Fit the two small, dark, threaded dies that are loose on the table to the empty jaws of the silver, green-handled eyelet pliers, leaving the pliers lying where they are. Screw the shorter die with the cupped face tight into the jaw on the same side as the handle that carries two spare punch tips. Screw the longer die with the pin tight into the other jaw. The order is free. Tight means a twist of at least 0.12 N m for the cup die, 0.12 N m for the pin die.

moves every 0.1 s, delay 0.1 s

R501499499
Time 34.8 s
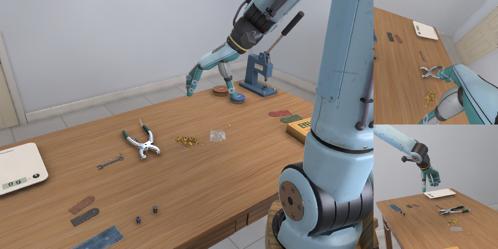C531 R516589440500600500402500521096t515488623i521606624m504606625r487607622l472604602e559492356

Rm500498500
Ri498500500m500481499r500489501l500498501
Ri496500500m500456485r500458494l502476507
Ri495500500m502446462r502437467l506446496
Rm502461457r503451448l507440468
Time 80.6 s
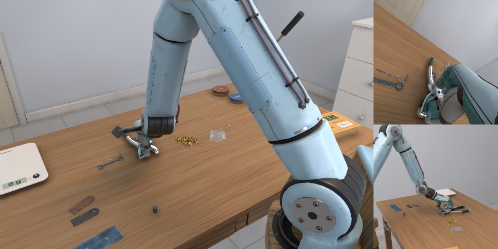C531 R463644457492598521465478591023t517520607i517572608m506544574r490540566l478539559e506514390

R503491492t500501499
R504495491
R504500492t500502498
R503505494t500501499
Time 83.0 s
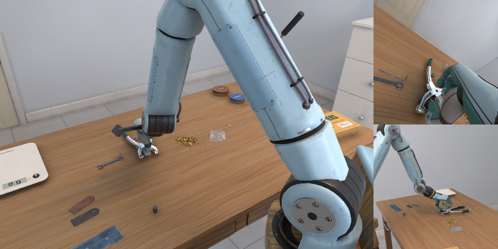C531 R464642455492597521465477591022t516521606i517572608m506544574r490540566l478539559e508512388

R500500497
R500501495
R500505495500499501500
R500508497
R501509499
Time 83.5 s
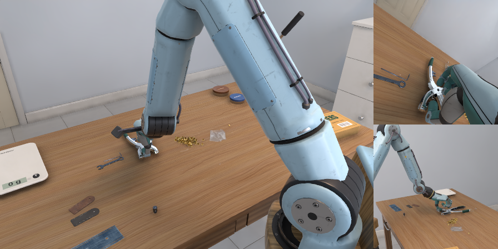C531 R464643454492597521465477591022t516521606i517572608m506544574r490540566l478539559e508512388

R500508499
R500504501
R499501504
R498500506
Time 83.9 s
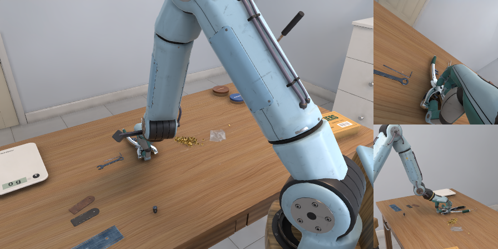C531 R464645454491597521464477591021t516521606i517572608m506544574r490540566l478539559e506514391

R498499507
R498499506
R498499506t500500501
R499497504
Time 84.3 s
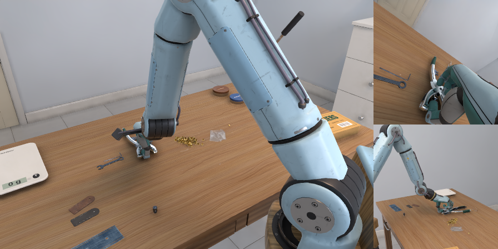C531 R463645456491597521465477591022t516521606i517572608m506544574r490540566l478539559e506515391

R500495502
R501492499
R501490497
R502489494
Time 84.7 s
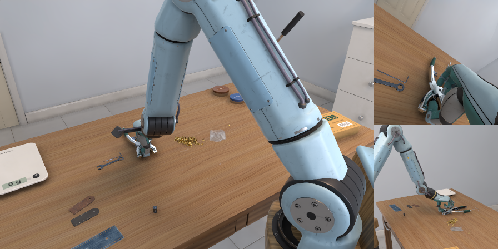C531 R463644457491597521465477591022t516521607i517572608m506544574r490540566l478539559e507514391

R503491492
R504496491
R504500492
R503505494
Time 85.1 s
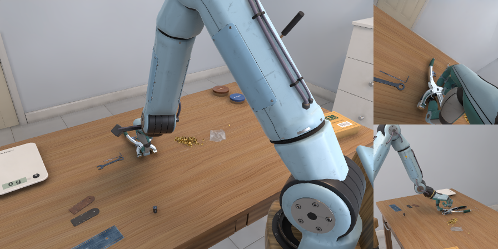C531 R463642455491597521464477591022t516521607i517572608m506544574r490540566l478539559e508512389

R502507497
R501509498
R501507500
R500505502
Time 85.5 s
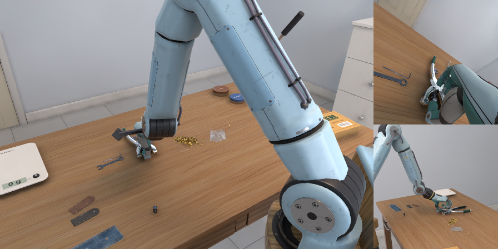C531 R464644454491597521465477591022t516521607i517572608m506544574r490540566l478539559e507513390

R499501504
R498500505
R498499506
R498499506
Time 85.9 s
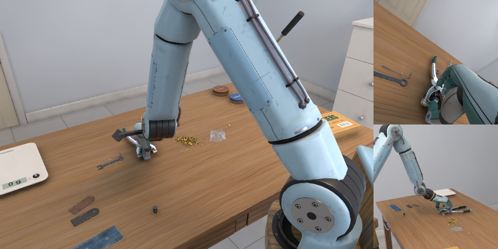C531 R463645455491597521464477591022t516521607i517572607m506544574r490540566l478539559e506514391

R498498506
R499496504
R500494502
R501491499t500500499
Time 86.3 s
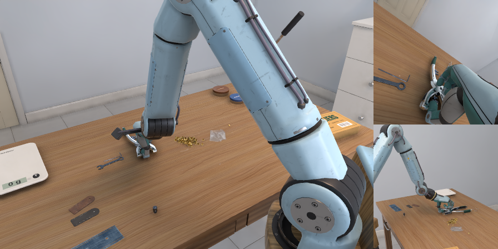C531 R463645457491597521465477591022t516521607i517572607m506544574r490540566l478539559e506515392

R501489497
R503489494
R503491493
R503494494
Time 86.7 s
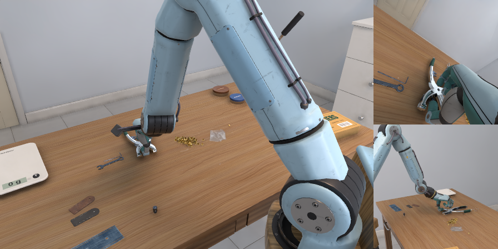C531 R463642456491597521465477591022t516521606i517572607m506544574r490540566l478539559e507513390

R502497496
hold
hold
hold
R503498500497500498500
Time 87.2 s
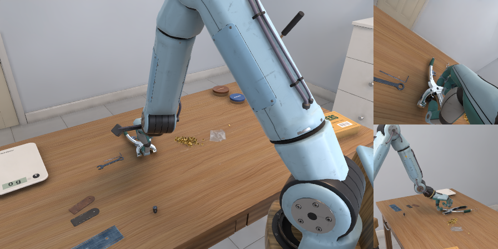C531 R463641455491597521465477591022t516521606i517572607m506544574r490540566l478539559e508512388

R506498500493499497500
R510497501488498495500
R513497501484498494500
R514497501482498492500
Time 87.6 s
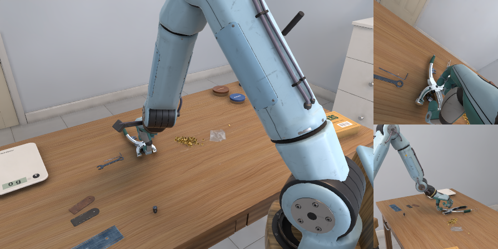C531 R465641455495599513463486592022t516521606i517572607m506544574r490540566l478539559e510511388

R514497501482497492500
R513497501482497492500
R514497501482497492500
R512497501484497493500
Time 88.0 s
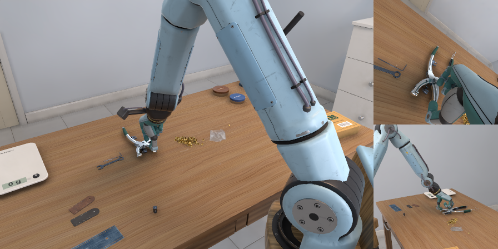C531 R470641455503600493460508591022t516521606i517572607m506544574r490540566l478539559e510510386

R510497501487498494500
R507498500491498496500
hold
hold
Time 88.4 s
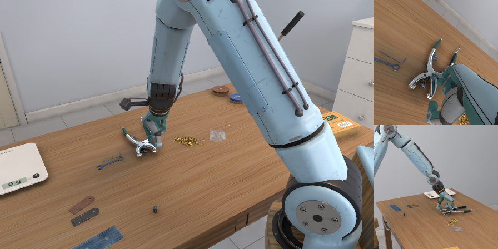C531 R473641454510597479459523588022t516521606i517572607m506544574r490540566l478539559e506512384

hold
hold
R499498501504501502500
R497498502508502503500
R495499503512503505500
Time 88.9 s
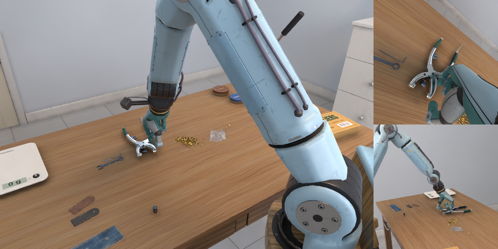C531 R473640454510597479458524588022t516521606i517572607m506544574r490540566l478539559e506512384

R493499504515503506500
R492499504516503507500
R491499504517503508500
R491499504518504508500
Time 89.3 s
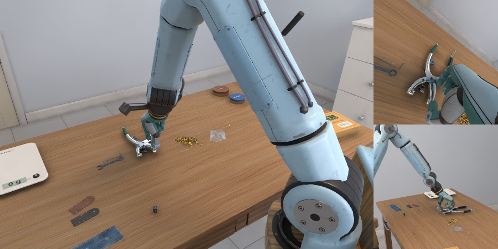C531 R471641456504600493460508591022t516521606i517572607m506544574r490540566l478539559e510510386

R491498505518504508500e508503516
R490498505518504507500e499506513
R491499505517503507500e493508511
R492500504516503506500e489510508
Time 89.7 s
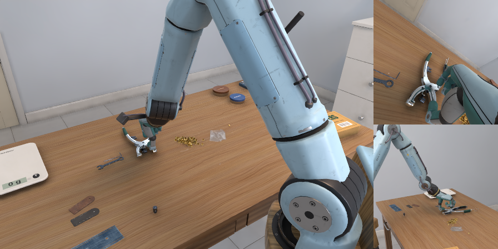C531 R467641459496599512464487593022t516521606i517572607m506544574r490540566l478539559e513511391

R493501503513502505500e487510506
R495504501509502504500e488510506
R498508500
R500510500
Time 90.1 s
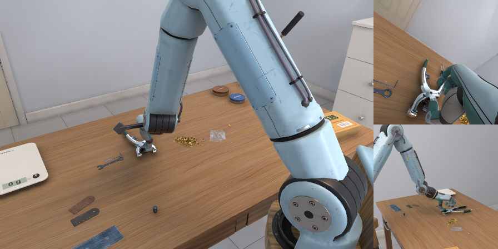C531 R465641461491596528468471590022t516521606i517572607m506544574r490540566l478539559e509514393

R501508499
R501505498
R502502496t500500501
R502502494t500499502
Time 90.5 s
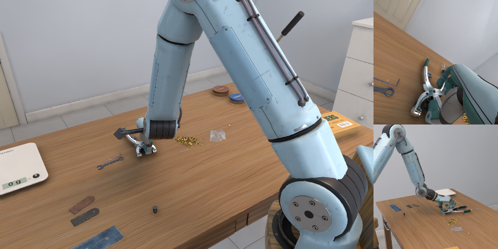C531 R464644461490595529469469590021t516522605i517572607m506544574r490540566l478539559e507516395

R503501493
R503497494t501497503
R502494496
R500493501
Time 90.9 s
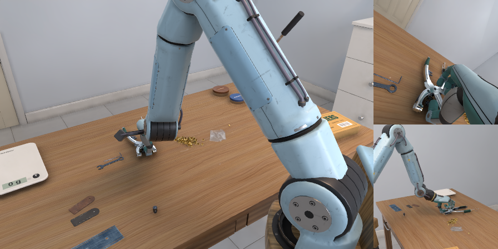C531 R465644459490595529469469590021t516522606i517572607m506544574r490540566l478539559e507515395

R498496505t500499500
R498501506t500500499
R500506504
R501506499
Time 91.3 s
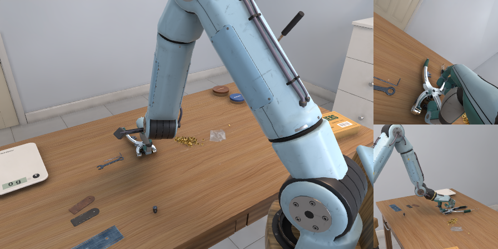C531 R464643460490595529469469590022t517520607i517572607m506544574r490540566l478539559e508515394

R502503496t499500500
R502502494
R503501493
R503501493
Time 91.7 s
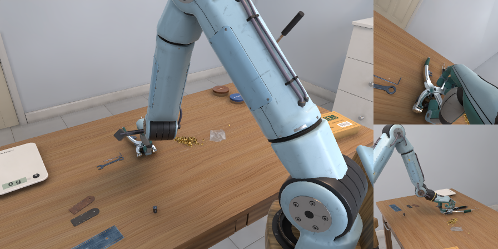C531 R465644460490595529469469590020t517523605i517572607m506544574r490540566l478539559e507516395

R503500493
R503497494t500497502
R502493496t500496502
R502490497
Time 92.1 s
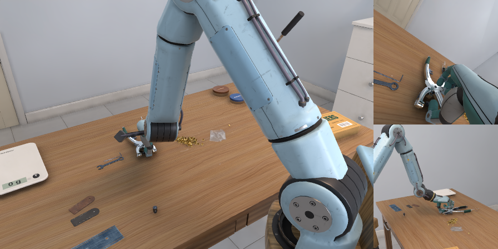C531 R465644458490595529469469590021t517522606i517572607m506544574r490540566l478539559e507515394

R501488498t500499500
Rt500501499
hold
hold
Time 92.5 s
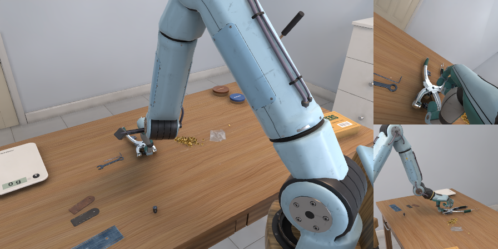C531 R466641457490595529469469590023t517520607i517572607m506544574r490540566l478539559e509513392

Rt500501500
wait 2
R503498500497500498500
R505498500493500497500
R508497501488500496500
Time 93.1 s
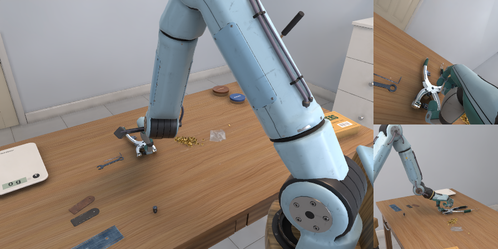C531 R466641457491596528469471590022t517521606i517572607m506544574r490540566l478539559e509513392

R510497501485500495500
R511496501483500494500
R511497500482500494500
R511497500482500494500
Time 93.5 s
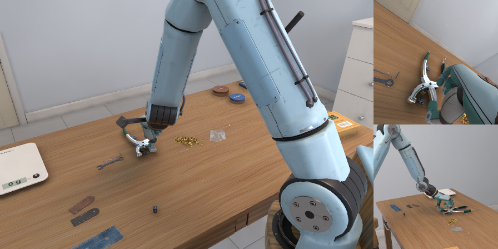C531 R469641457497599512468488594022t517521606i517572607m506544574r490540566l478539559e513510390

R510498499482499494500
R509498500484499495500
R507497499487499496500
R505497500492500497500e473509478
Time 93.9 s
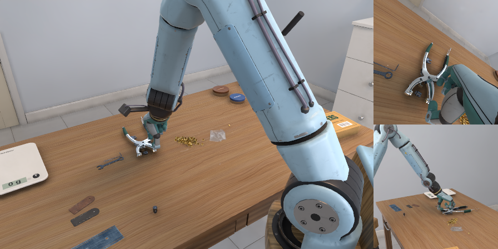C531 R472641456503600493467508594022t517521606i517572607m506544574r490540566l478539559e509510385

Re481507485
hold
hold
hold
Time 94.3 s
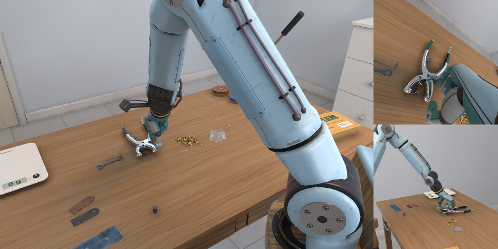C531 R473640456505599487467514594022t517521606i517572607m506544574r490540566l478539559e502512380

R501498499
hold
hold
R498501501503500502500
R496501501506500503500
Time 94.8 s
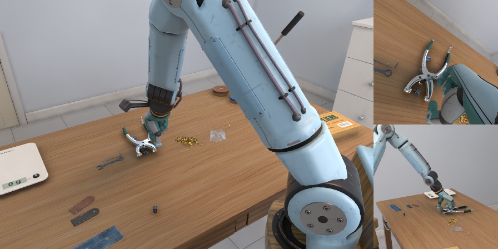C531 R473640456505599487467514594022t517521606i517572607m506544574r490540566l478539559e502512379

R493500502511501505500
R491498502514501505500
R488497503516501506500
R487497503517500506500
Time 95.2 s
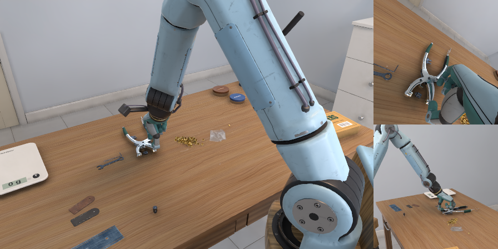C531 R471641457501600497468504595022t517521606i517572607m506544574r490540566l478539559e512510388

R486498503517500507500
R487499503517500507500
R489500503516500506500
R490501502513500505500
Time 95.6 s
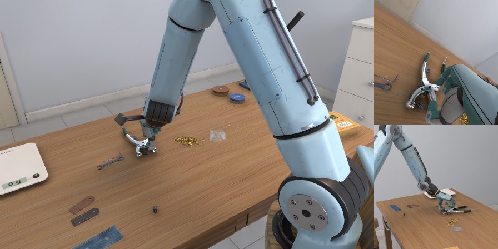C531 R467640459495599515468484593022t517521606i517572607m506544574r490540566l478539559e515511394

R494505501509500503500
R497510500505500502500
R499512499
R500511499
